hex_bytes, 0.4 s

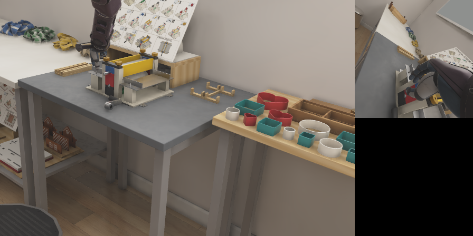R -263 448 1436, 2 97 25, -34 -23 91, 17, tips 13 25 104, 20 54 105, 6 55 105, -8 34 56, -18 33 50. Base. Camera 1415, 3 40 91, 100 -8 0

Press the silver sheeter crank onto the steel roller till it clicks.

73269687B8F893B4E1C1B7FF7FD80C800800800800800800800800800800800800800800800
